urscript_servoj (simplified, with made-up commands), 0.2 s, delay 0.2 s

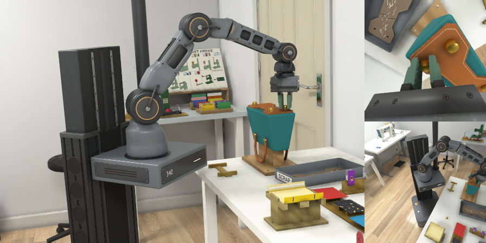R joints -47 31 83 0 66 -55, 408 376 243, 0 -1 -100, -98 -21 0, 17. Torso joints 502. Base. Camera 1115 -1376 543, -54 82 -18, 84 54 -6
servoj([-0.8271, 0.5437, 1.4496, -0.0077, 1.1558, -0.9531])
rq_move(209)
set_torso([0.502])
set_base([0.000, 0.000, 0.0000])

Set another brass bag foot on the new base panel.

servoj([-0.8327, 0.5396, 1.4625, -0.0119, 1.1312, -0.0311])
rq_move(255)
set_base([0.000, 0.000, 0.0002])
